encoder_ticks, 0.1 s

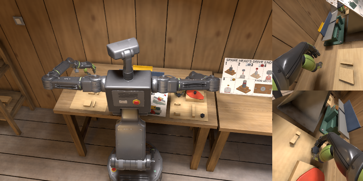R joints 65 88 -97 106 120 -48 -85, 307 -369 32, -1 -5 -100, 16 99 -5, 29, tips 15 23 124, 24 67 125, 6 67 125, -10 40 66, -21 39 59. L joints 72 91 -85 104 137 -48 -72, 401 351 168, 13 -23 -97, -48 84 -26, 24, tips 15 -27 124, 21 -66 126, 5 -66 125, -13 -67 121, -27 -68 110. Torso joints 468. Base. Camera -1079 -141 1501, 69 6 -72, 5 -100 -3
2782,3052,944,3255,3411,1499,1084,29,15,23,124,24,67,125,6,67,125,-10,40,66,-21,39,59,2869,3079,1076,3228,3609,1498,1232,24,15,-27,124,21,-66,126,5,-66,125,-13,-67,121,-27,-68,110,468,0,0,2048

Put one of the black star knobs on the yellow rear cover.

2782,3052,944,3255,3411,1499,1083,12,16,36,121,23,63,123,6,62,123,-10,40,63,-21,39,57,2869,3079,1076,3228,3609,1498,1232,24,15,-27,124,21,-66,126,4,-66,125,-13,-66,121,-27,-69,110,468,0,0,2048
